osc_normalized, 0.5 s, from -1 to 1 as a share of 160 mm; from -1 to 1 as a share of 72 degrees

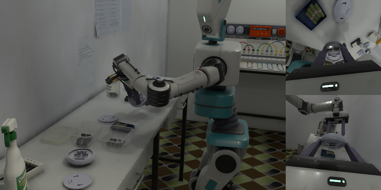R 413 107 120, 36 92 14, 91 -38 17, 102. L 429 136 134, -7 -58 -81, 78 -54 32, 57. Base. Camera 0 1657 648, 23 -92 -30, -97 -25 2

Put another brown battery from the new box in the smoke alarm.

[0.000, 0.000, 0.000, 0.000, 0.000, 0.000, -0.44, 0.009, 0.033, 0.069, -0.031, 0.020, -0.010, 0.10, 0.000, 0.000, 0.000]
